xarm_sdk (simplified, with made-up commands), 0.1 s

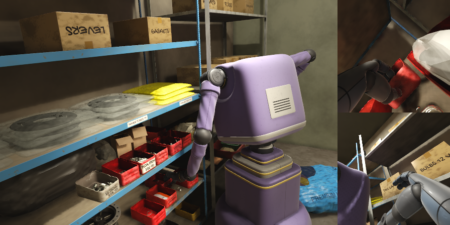R 291 -272 572, -15 99 -6, 77 15 62, 83, tips 17 -11 104, 26 92 107, 7 92 107. L 315 479 46, 41 31 -86, -82 -29 -50, 8, tips 17 -27 106, 26 -51 107, 7 -51 107. Camera -979 1124 898, 85 -45 -26, -49 -87 -8
right.set_servo_cartesian([290.8, -271.9, 572.2, 95.4, -51.3, -175.6])
right.set_gripper_position(850)
right.move_thumb(16.7, -10.9, 104.2)
right.move_index(26.3, 91.8, 106.6)
right.move_middle(7.2, 91.8, 106.6)
left.set_servo_cartesian([315.4, 479.3, 45.5, -149.9, 7.7, -65.9])
left.set_gripper_position(85)
left.move_thumb(17.0, -26.8, 106.0)
left.move_index(26.3, -50.6, 106.6)
left.move_middle(7.2, -50.6, 106.6)

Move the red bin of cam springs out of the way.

right.set_servo_cartesian([290.7, -272.0, 572.3, 95.4, -51.3, -175.6])
left.set_servo_cartesian([312.2, 477.7, 59.9, -152.0, 7.4, -66.9])
left.set_gripper_position(466)
left.move_thumb(17.0, -8.4, 106.0)
left.move_index(26.3, -71.1, 106.7)
left.move_middle(7.2, -70.1, 106.7)
